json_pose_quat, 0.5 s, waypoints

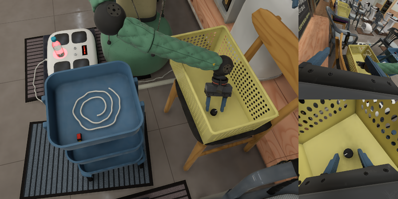R 767 358 482, 59 -4 -81, -7 -100 0, 57. L 568 631 892, 89 -14 -43, -11 -99 9, 110. Camera 1242 13 1471, -47 4 -88, 4 100 2
{"right": {"position": [0.767, 0.358, 0.482], "rotation": [0.012, 0.950, -0.031, 0.309], "gripper": 0.057}, "left": {"position": [0.568, 0.631, 0.892], "rotation": [0.066, 0.845, -0.024, 0.530], "gripper": 0.110}}

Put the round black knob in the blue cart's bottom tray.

{"right": {"position": [0.772, 0.358, 0.473], "rotation": [0.011, 0.950, -0.030, 0.310]}, "left": {"rotation": [0.065, 0.845, -0.024, 0.531]}}
